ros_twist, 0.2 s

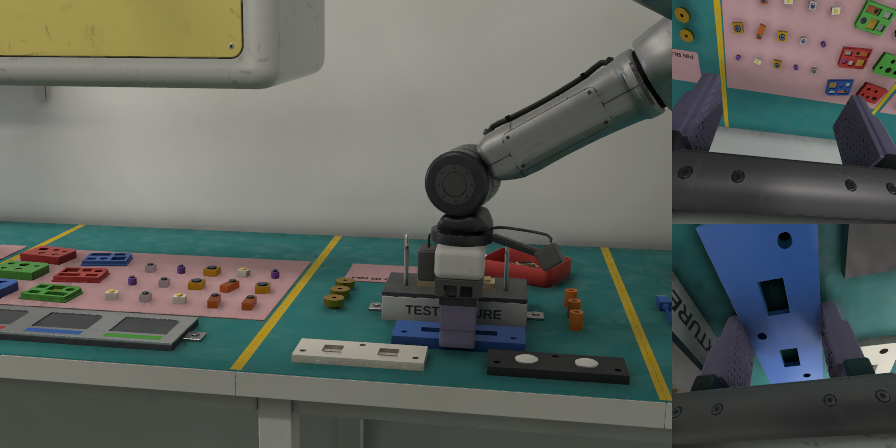R 354 -253 18, 0 0 -100, -100 0 0, 56. L 448 107 295, 0 0 -100, 0 100 0, 94. Base. Camera -658 -294 369, 96 18 -22, 18 -98 0

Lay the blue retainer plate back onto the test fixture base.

right_twist: {linear: {x: 0.004, y: 0.001, z: 0.062}, angular: {x: 0.00, y: 0.00, z: 0.00}}
right_gripper: {position: 0.046}
left_twist: {linear: {x: 0.000, y: 0.000, z: 0.000}, angular: {x: 0.00, y: 0.00, z: 0.00}}
left_gripper: {position: 0.094}
cmd_vel: {linear: {x: 0.000, y: 0.000}, angular: {z: 0.00}}
